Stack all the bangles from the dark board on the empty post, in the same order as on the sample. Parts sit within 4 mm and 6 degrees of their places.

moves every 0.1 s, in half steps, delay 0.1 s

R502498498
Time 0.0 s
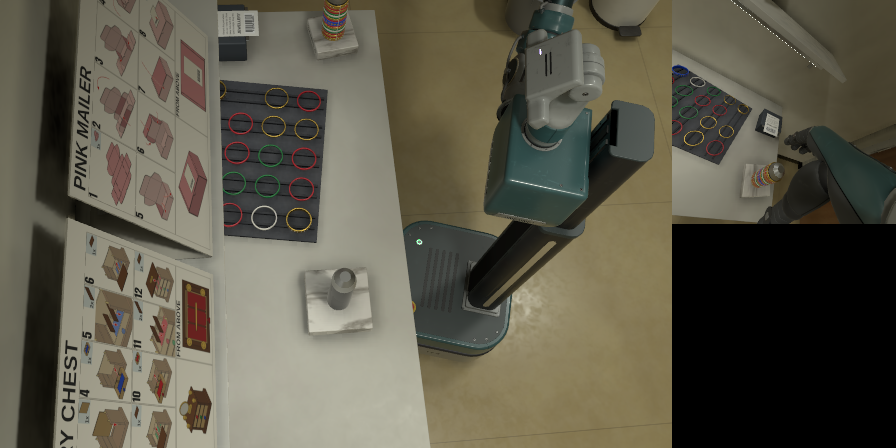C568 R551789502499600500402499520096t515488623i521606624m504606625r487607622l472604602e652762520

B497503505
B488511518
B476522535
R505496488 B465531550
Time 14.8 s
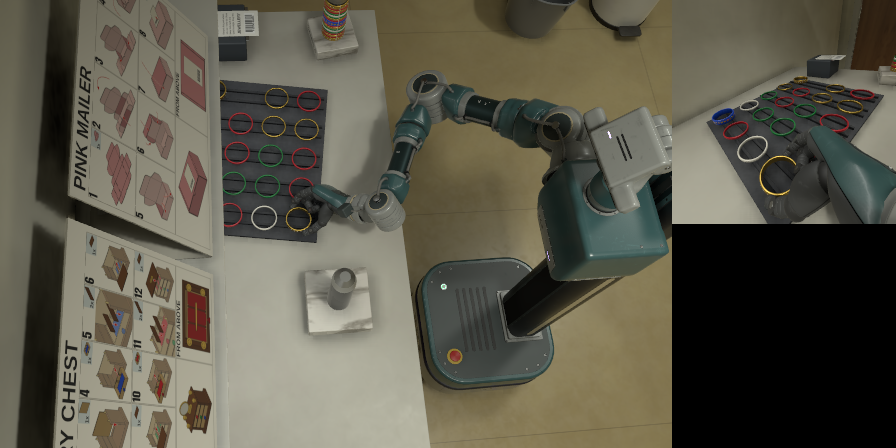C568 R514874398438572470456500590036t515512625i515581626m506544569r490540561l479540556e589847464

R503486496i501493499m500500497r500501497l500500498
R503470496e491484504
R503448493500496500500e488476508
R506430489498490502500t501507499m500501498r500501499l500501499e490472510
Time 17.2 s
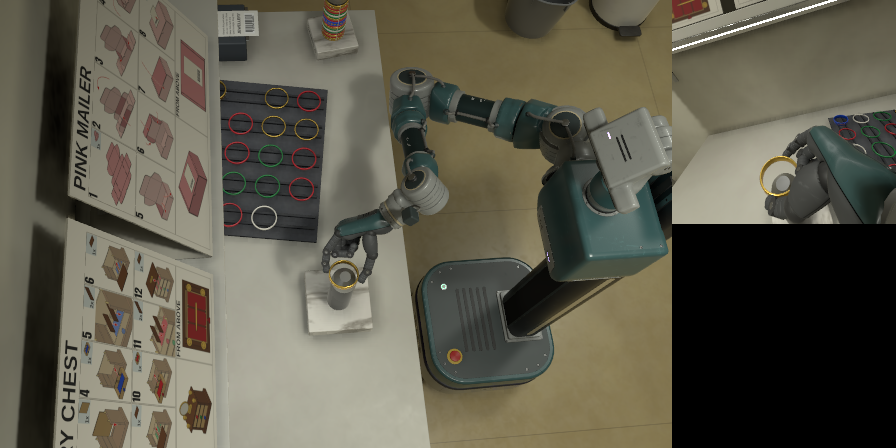C568 R535825350480564426404500526036t515511624i515581625m506544566r490542559l479541553e574830454

hold
Ri500496500m500500502r500500501l500499501
R506504499
R511514498t500506500i500494500
R511528498t500507500m500500499
R506540499r500500499
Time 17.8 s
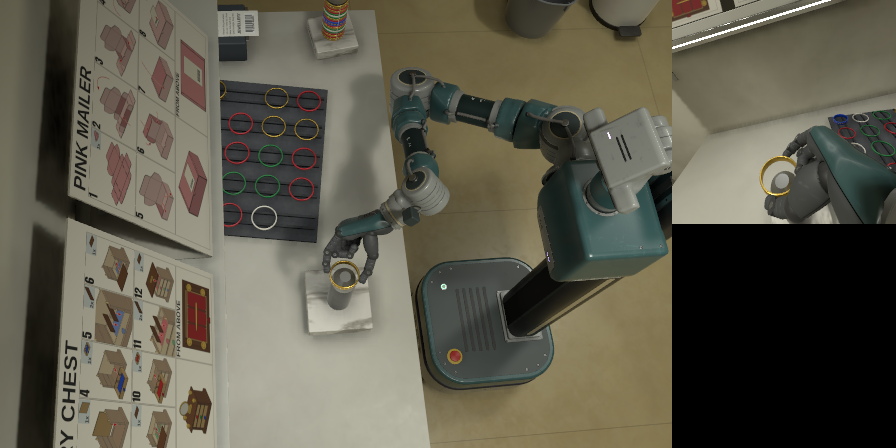C568 R536828350480564426404500526036t515511624i515581625m506544568r490542560l478540554e575832455

R504552501l501501499e517524516
R504564501e521528516
R504572499e526536515
R502578498e528540514
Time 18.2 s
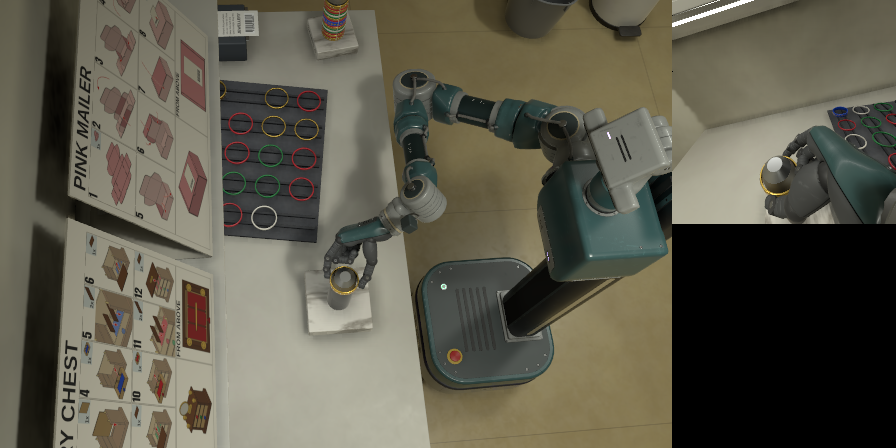C568 R536840351480564426404500526036t515512625i515582626m506544567r490542559l479541554e579838457

R502578498e526538511
R502574498502498500500
R502566498
R502556498
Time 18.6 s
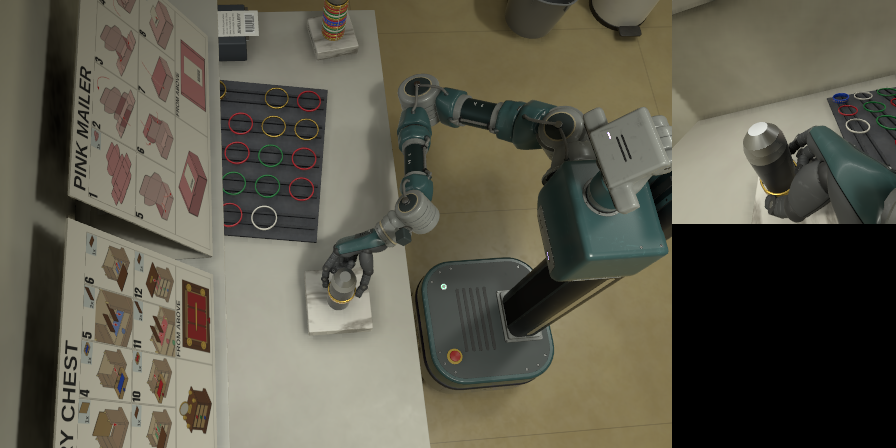C568 R536856351481565426403500526036t515512625i515582626m506544567r490542559l479541553e584846459

R502546498
R502538498
R502530498
R502520498e506504503
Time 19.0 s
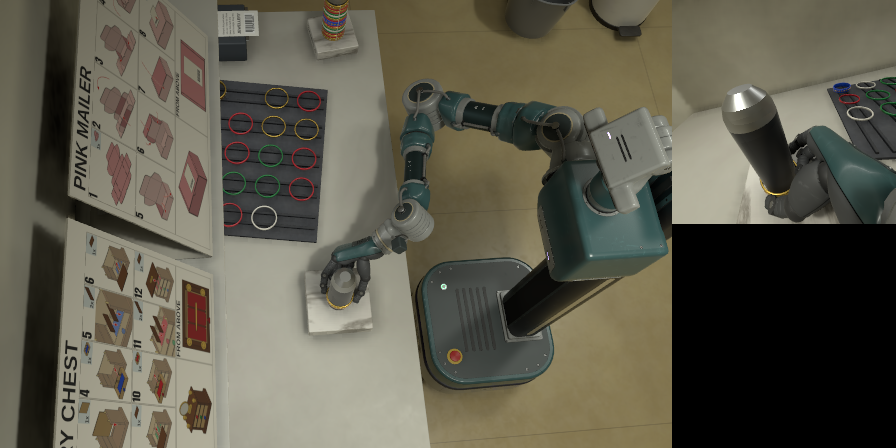C568 R536866351481565426403500525036t515512625i515582626m506544567r490542559l479541553e588850459

R502512498
hold
hold
hold
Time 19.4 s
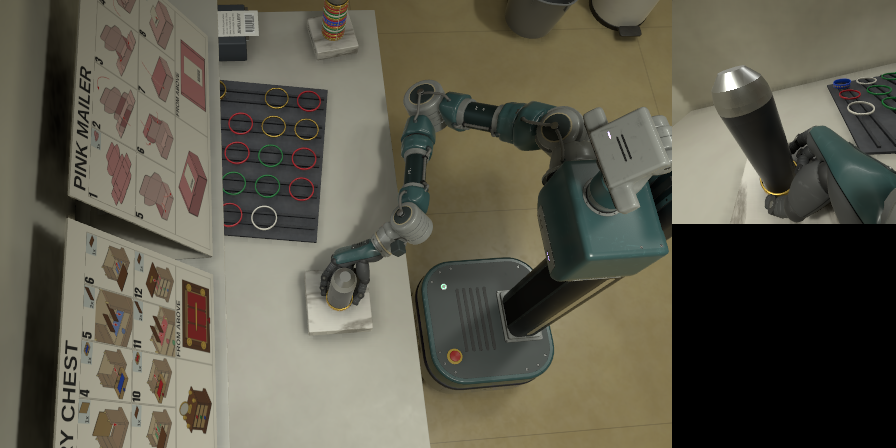C568 R536868351481565426403500525036t515512625i515582626m506544567r490542559l479541553e588851459

R502498500t500503500i500496500
R504498503t500501500i500500501
R503498505t500499500i500501500
R505498507t500498500i500501500
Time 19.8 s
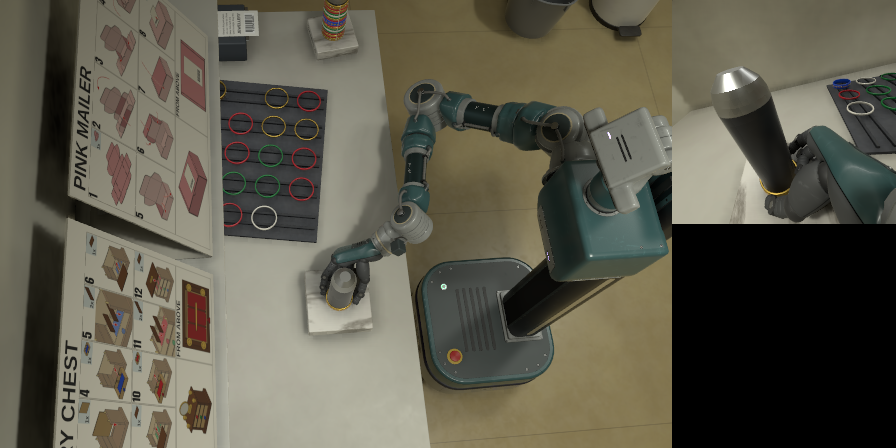C568 R536868352481565426403500526037t515511625i515583626m506544567r490542559l479541553e588850460

R506490513t500497500i500502499
R508480524t500497500i500503500
R510466541500500502500t500492500i500508500m500500503r500500502l500499502
R511456557500502500500t500492500m500500505l500498503e520460555
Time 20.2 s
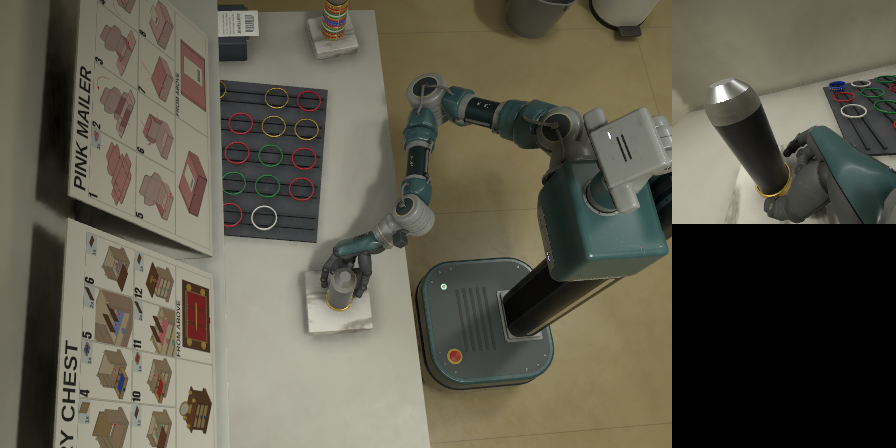C568 R538863359480564426403500526046t515505625i514589626m506544568r490542560l479540554e590847465

R499460577502514500500m500500506e523458558
R484470591502526498500r500500502l501499503e529464552
R475484589503534496500l500500502e525478539
R470494580505538497500m500500501r500500502e516486523
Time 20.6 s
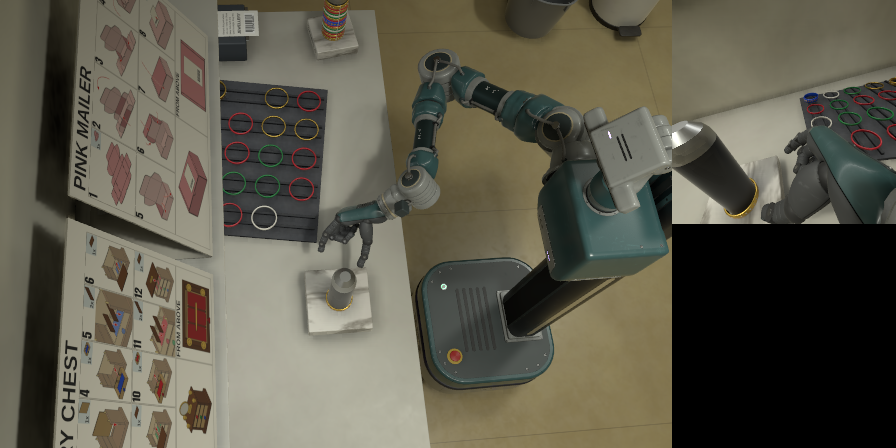C568 R534858378467566433410501544051t515501625i514592626m506544573r490542563l479539558e596840476

R470500572504538499500m500500501r500500502l500500502e512492512
R470498570504538499500r500500502e508494510
R473500568505540497500e503498505
R471498568505540497500r500499501e498498500
